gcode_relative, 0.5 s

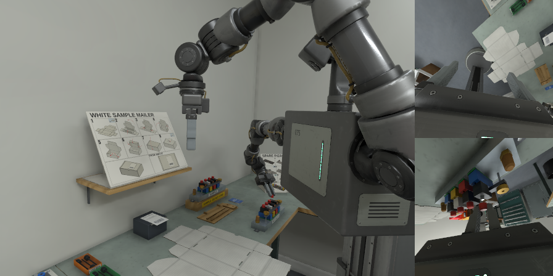R -28 -675 124, -25 66 -71, -94 -35 0, 17. L 457 9 517, 0 0 -100, 0 -100 0, 110. Camera 467 640 605, -8 -99 -12, -100 8 3

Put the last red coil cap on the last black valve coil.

T1 G91 G1 X-1.1 Y0.2 Z-7.7 A0.0 B0.0 C0.0 S8.7
